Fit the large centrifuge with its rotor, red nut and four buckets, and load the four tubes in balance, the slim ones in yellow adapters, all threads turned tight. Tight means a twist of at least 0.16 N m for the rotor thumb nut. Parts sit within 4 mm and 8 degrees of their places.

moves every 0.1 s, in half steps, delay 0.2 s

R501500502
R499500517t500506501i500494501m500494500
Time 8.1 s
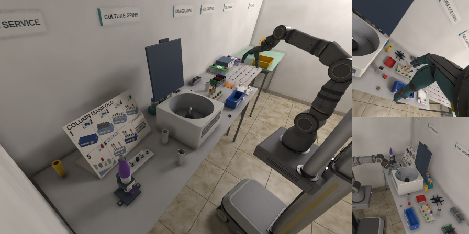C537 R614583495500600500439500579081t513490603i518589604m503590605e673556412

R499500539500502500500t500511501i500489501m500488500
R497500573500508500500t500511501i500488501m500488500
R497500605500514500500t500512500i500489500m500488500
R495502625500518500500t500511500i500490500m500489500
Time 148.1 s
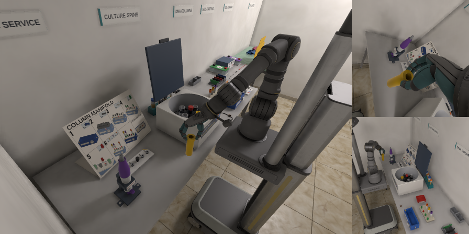C537 R524615371500600500400500497028t513519604i518559605m503560605e606540418

B500419500
B500420501
B501421501
B501422501
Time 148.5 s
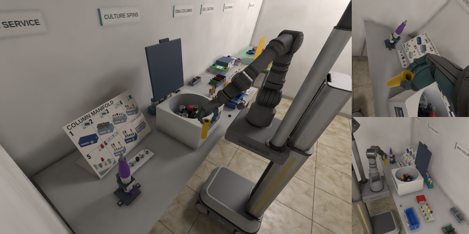C537 R543615398500600500400500497028t513519604i518559605m503560605e625540444

Ri499490497m501492497 B500424500
B500426500
B500429500
B500432501
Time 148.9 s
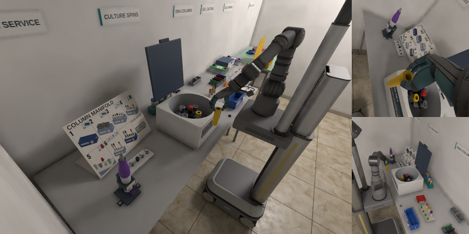C537 R561615423500600500400500497028t513518604i518559605m504560605e643540469

B500436501
B500439501
B500444500
R499500502 B500448500
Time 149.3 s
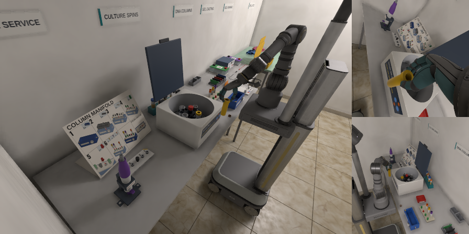C537 R577615445500600500400500497028t513518604i518558605m504560605e659540492

B500453500
B500458500
B500464500
B500469500
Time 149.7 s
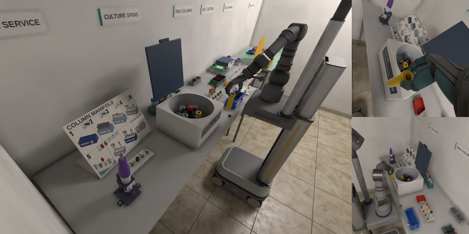C537 R589615461500600500400500497028t513518604i518558605m504560605e671540509

B500475501
B500481501
B500487500
B500492500
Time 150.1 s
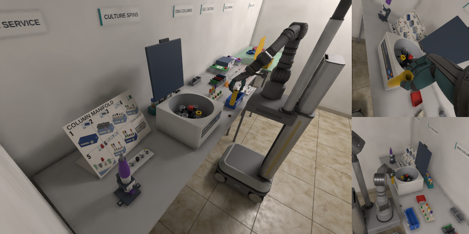C537 R596615471500600500400500496028t513518604i518558605m504560605e679540520

hold
hold
hold
B503500500
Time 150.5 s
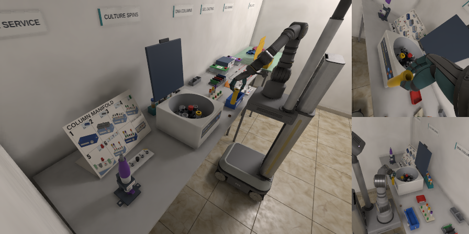C537 R597615473500600500400500496028t513518604i518558605m504560605e681540523

B511499500
B523499499
B537499499
B548498498
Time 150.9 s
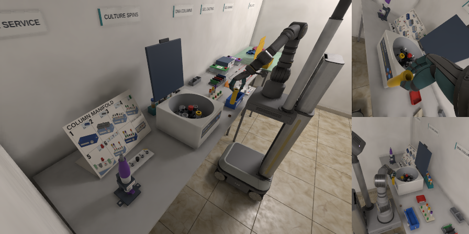C537 R596615474499600500400499496028t513518604i518558605m504560605e680540524

B557498498
B564497498
B569497498
Rt502517496i499492498m500493498 B571497497
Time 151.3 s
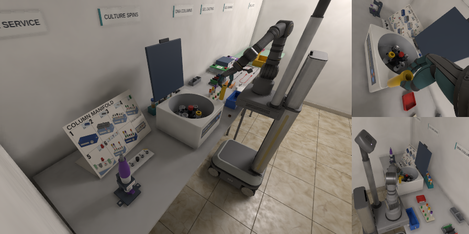C537 R582615485500600500400500497028t513518604i518558605m504560605e666540534

B570498497
B567498498
B561498498
B553498498
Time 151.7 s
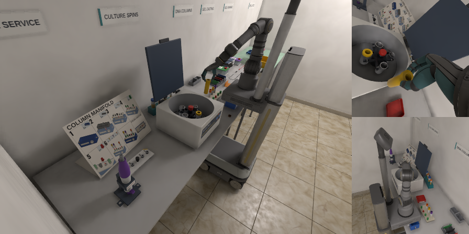C537 R557615505500600500400500498029t514518604i517559605m504560605e644540552

B542498498
B531499499
B518499500
hold
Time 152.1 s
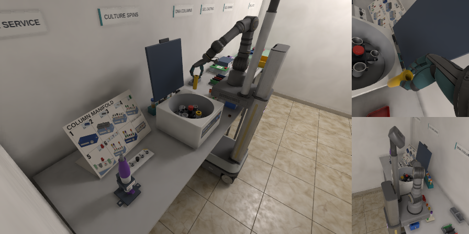C537 R540615518500600500400500498029t514518604i517559605m504559605e627540565

hold
hold
hold
hold
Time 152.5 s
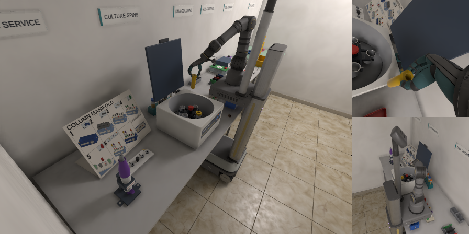C537 R539615519500600500400500498029t514518604i517559605m504559605e623540568

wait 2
E506500
E527500
Rt500516496 E559500
E595500
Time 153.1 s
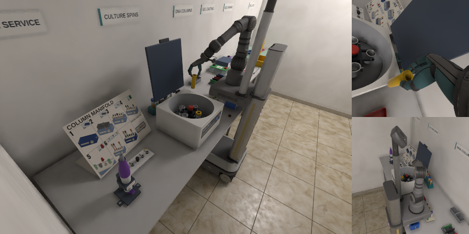C537 R539615520500600500400500498029t514518604i517559605m504559605e623540568

E623500
E639500
E639500
E623500
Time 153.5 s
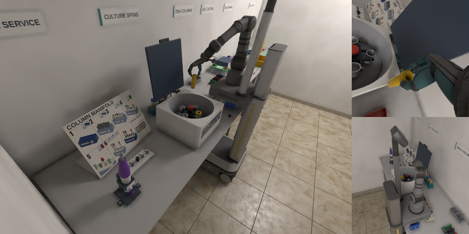C537 R539615520500600500400500498029t514518604i517559605m504560605e623540568

E593500
E556500
hold
hold
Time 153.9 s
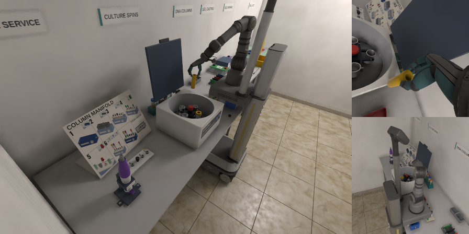C537 R539615520500600500400500498029t513518604i517559605m504560605e623540568

hold
hold
hold
hold
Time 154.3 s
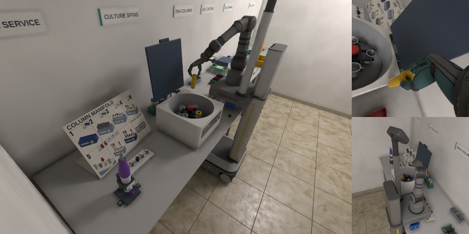C537 R539615520500600500400500498029t513518604i517559605m504560605e623540568

R491500484
R482500465500498500500
R466500436500494500500
R457500416500490500500
R451500403498486500500t499516496
R446502397498482500500
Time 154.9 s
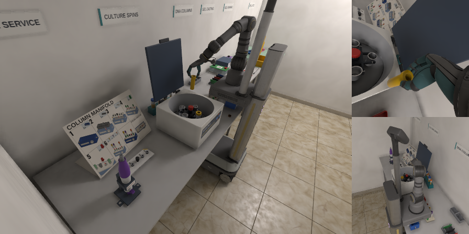C537 R536615514500600500400500497029t513518604i517559605m504560605e620540563

R446508397498482500500
R448520401500482500500
R457544418500484500500
R469566440498486500500
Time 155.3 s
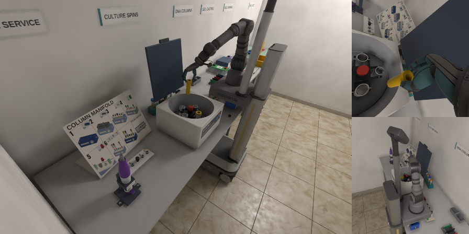C537 R527616496500600500401500488029t512518604i517558605m504560605e612544548

R482568469498490500500
R491556488
R498532500
R500514502
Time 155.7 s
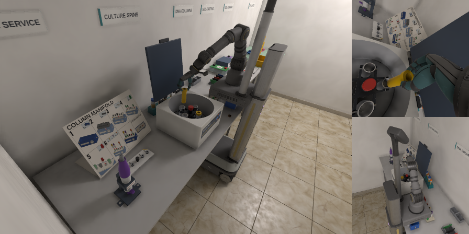C537 R521626484501600500402501479029t512518604i517558605m504560605e604550537

R500502502
hold
hold
R500506502500500502500
R500514500502500502500
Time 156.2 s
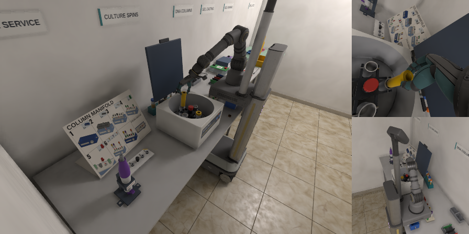C537 R521630483501600500402501478029t512518604i517558605m504560605e603551536

R500522500504500502500t502516496m500493498
R498524500504500502500
R500528502
R500534502
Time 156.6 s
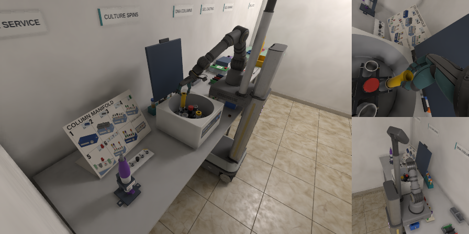C537 R521632483500600501402500478029t512518604i517558605m504560605e602552535

R500544502
R500552502
R500556502
R500556502
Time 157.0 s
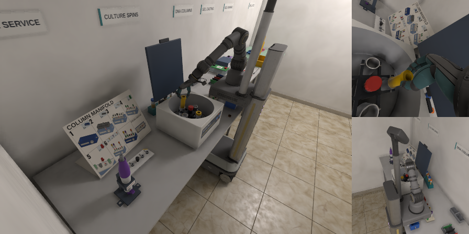C537 R521638483499600502402500478029t513518604i517559605m504560605e602554532

R500552502
R500546504
R500534504
R500526504
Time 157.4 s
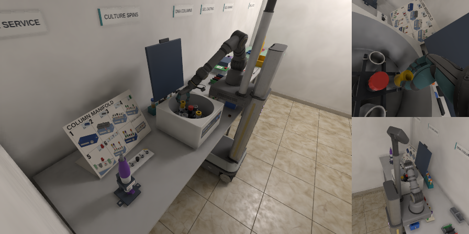C537 R521648483499600502402500478029t513518604i517559605m504560605e600558528

hold
R500506502
hold
hold
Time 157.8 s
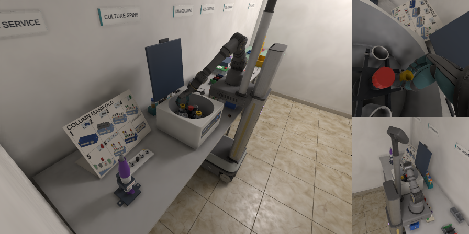C537 R521653483499600502402500478029t513518604i517559605m504560605e599561525

Rt500508498i500496499m500497499
R500500502t500499500i500499500m500499500
Ri500501500m500501500
Rt500499500i500502500m500502500
Rt500499500i500503500m500503500
Rt500498500i500503500m500503500
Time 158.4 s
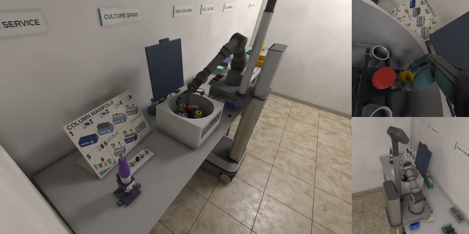C537 R521654483499600502402500478032t513516604i517560605m504561605e599561525

Rt500492500i500508500m500508500
Rt500493500
Rt500495500
Ri500503500
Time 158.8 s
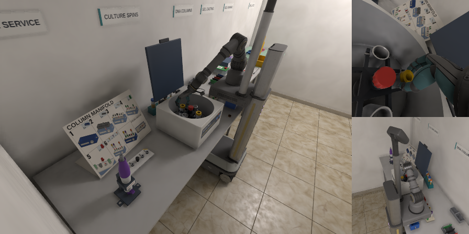C537 R521654483499600502402500478041t513512604i517565605m504566605e599561525

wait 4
R500490502
R500478502
R500460504
R502442508500498500500
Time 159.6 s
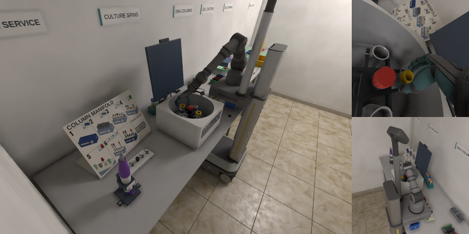C537 R521654483499600502402500478048t513509604i517570605m504570605e599561525

R507432526496492498500
R519432553492484496500
R531442580488476495500
R540452600486470495500
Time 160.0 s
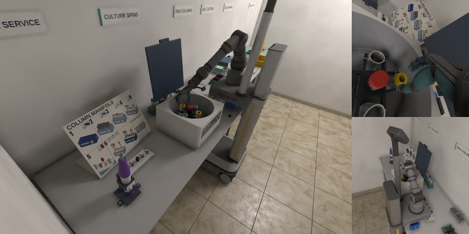C537 R521647483499600502403500478048t513509604i517570605m504570605e601556530

R542462606486468493500e523452623
R540470606486470493500e528464609
R540476602488470493500e535476586
R540480606488470493500
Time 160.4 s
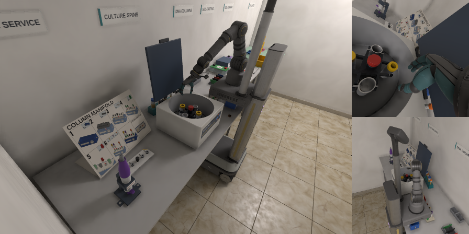C537 R526637496502600495407500464048t513509604i517570605m504570605e604546550

R542482614488468493500
R541484618488468493500
R534490614488470495500
R524496605492476494500
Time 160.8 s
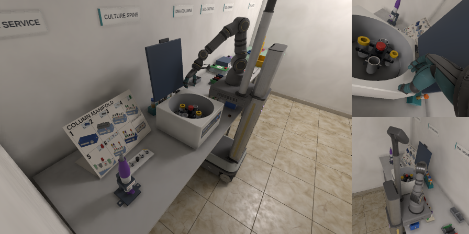C537 R533633514508599489415501448048t513509604i517570605m504570605e611542563

R513502595496480496500
R497510590500484498500
R479518587502486502500
R454526577506488504500
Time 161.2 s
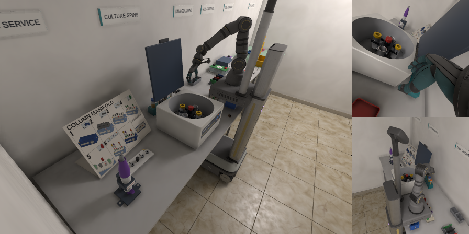C537 R539631535513598485426499433048t513509604i517570605m504570605e615541565

R431530562508490506500
R416534537511490509500
R405534515511492511500
R397536492511492513500
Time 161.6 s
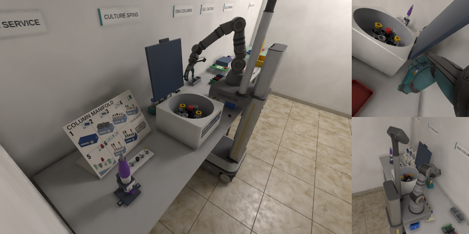C537 R533635549512599488431500427048t513509604i517570605m504570605e606543571

R388536474511492513500
R392540462511492513500
R402542459509494514500
R432546468507496510500
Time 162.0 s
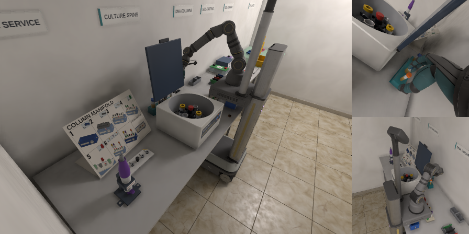C537 R518641550507600494435500424048t513509604i517570605m504570605e591551574

R461544480
R483532491
R496516498500500502500
hold
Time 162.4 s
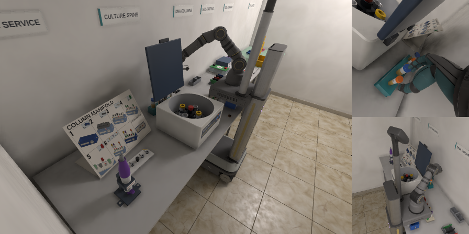C537 R502649544501600500438501422048t513509604i517570605m504570605e580559573

hold
hold
R500518500t500503500i500498500m500498500
R500538500t500506500i500495500m500495500
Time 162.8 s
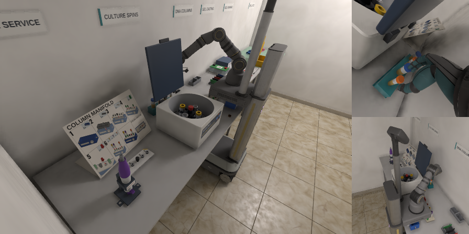C537 R501652543500600500438500422048t513509604i517570605m504570605e578561573

R500548502
R502542502t500505500i500495500m500495500
R502526502t500504500i500496500m500496500
Rt500504500i500498500m500499500
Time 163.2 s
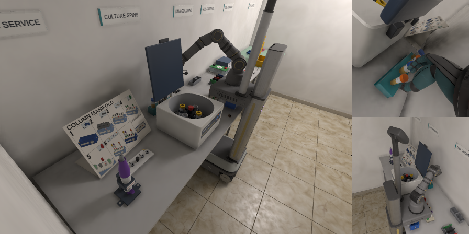C537 R500657543500600500438500422041t513513604i517566605m504566605e576563574

Rt500501500m500498500
Rt500503500i500498500
Rt500509498i500494499m500496499
Rt500503500i500496500m500497500
Rt499504500i500497500m500496500
